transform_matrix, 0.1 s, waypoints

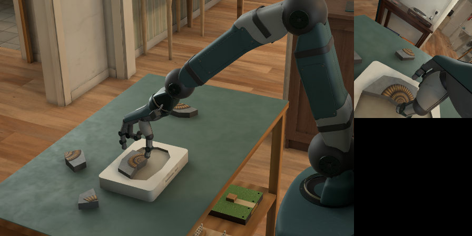R 565 36 71, 4 17 -99, 98 -20 0, 42, tips 15 7 124, 15 85 125, 6 43 74. Base. Camera -98 1212 882, 37 -80 -47, -91 -41 -2
matrix: 0.192 0.981 0.037 0.565 0.967 -0.195 0.165 0.036 0.170 0.004 -0.986 0.071; gripper: 0.042; thumb: 0.015 0.007 0.124; index: 0.015 0.085 0.125; middle: 0.006 0.043 0.074
base: 0.000 0.000 0.000

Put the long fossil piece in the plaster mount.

matrix: 0.207 0.978 0.040 0.566 0.964 -0.211 0.161 0.036 0.166 0.005 -0.986 0.072; thumb: 0.015 0.008 0.124; index: 0.015 0.084 0.125; middle: 0.006 0.044 0.074
